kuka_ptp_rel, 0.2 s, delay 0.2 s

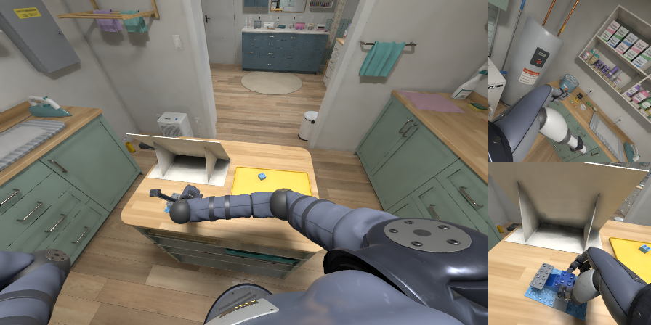R joints 43 5 -78 83 -2 -82 126, 555 72 79, 32 38 -87, 76 -64 0, 15, tips 15 25 124, 15 66 125, 7 44 63, -10 43 56, -22 42 51. L joints 53 16 32 133 -31 -102 65, 414 561 569, 89 35 -29, 38 -93 4, 96, tips 15 12 123, 21 -106 124, 4 -106 125, -13 -107 122, -28 -104 102. Torso joints 865. Base. Head -23 47. Camera 124 -30 706, 63 -26 -74, -38 -92 0

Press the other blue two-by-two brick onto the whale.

R: PTP_REL {A1 -0.20, A2 0.08, A3 -0.07, A4 -0.15, A5 -0.19, A6 0.26, A7 0.12}
R: GRIP(0.5)
